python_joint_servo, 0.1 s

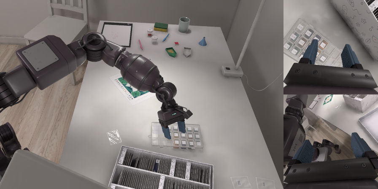R joints 79 44 -2 117 -63 85 -7, 613 -87 303, -30 90 -32, 91 17 -39, 94. L joints -19 96 40 78 -56 45 -42, 655 697 103, 54 -16 -82, -28 -96 0, 60. Torso joints 65. Camera 979 143 929, -49 51 -70, 69 72 5
right.servo_j([1.381, 0.760, -0.036, 2.042, -1.104, 1.482, -0.115])
right.gripper.move(0.094)
left.servo_j([-0.335, 1.669, 0.692, 1.369, -0.970, 0.780, -0.732])
left.gripper.move(0.060)
torso.move(0.065)

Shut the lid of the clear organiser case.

right.servo_j([1.383, 0.761, -0.036, 2.042, -1.104, 1.482, -0.113])
left.servo_j([-0.444, 1.539, 0.937, 1.522, -1.144, 0.871, -0.598])
left.gripper.move(0.093)
torso.move(0.064)
